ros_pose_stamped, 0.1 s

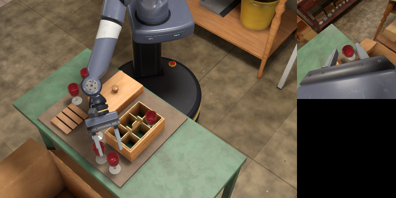R 740 -276 131, 79 13 -60, 16 -99 -1, 58. Base. Camera 1408 -242 1260, -60 9 -79, 18 98 -2
pose: {position: {x: 0.7397, y: -0.2756, z: 0.1313}, orientation: {x: -0.892, y: -0.068, z: -0.446, w: 0.038}}
gripper: {position: 0.0577}
base: {forward: 0.0000, left: 0.0000, turn_left: 0.000}

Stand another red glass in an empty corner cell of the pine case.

pose: {position: {x: 0.7419, y: -0.2749, z: 0.1254}, orientation: {x: -0.892, y: -0.069, z: -0.446, w: 0.038}}
base: {forward: 0.0000, left: -0.0002, turn_left: 0.000}
